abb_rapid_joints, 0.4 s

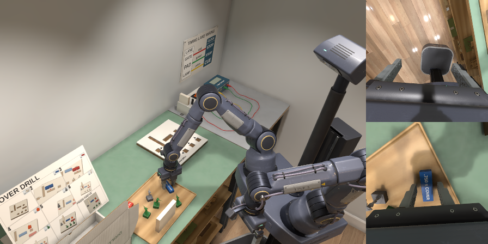R joints 7 48 -19 101 -11 26 73, 446 -330 27, 0 0 -100, -99 -13 0, 44. L joints -15 13 0 102 -20 71 23, 408 179 321, 0 0 -100, 0 -100 0, 110. Torso joints 579. Base. Camera 941 639 1236, -39 -70 -60, -90 42 10
T_ROB_R: MoveAbsJ [6.8,48.2,-19.4,101.2,-10.5,26.0,72.5], vmax, fine, tool0;
T_ROB_R: g_MoveTo 44.4;
T_ROB_L: MoveAbsJ [-15.3,13.2,-0.1,102.5,-20.5,71.0,23.1], vmax, fine, tool0;
T_ROB_L: g_MoveTo 110.0;
Set_torso [579.4];
Set_base [0.0,0.0,0.0];

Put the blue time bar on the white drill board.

T_ROB_R: MoveAbsJ [7.0,48.8,-19.3,101.1,-10.5,25.4,72.4], vmax, fine, tool0;
T_ROB_R: g_MoveTo 4.4;
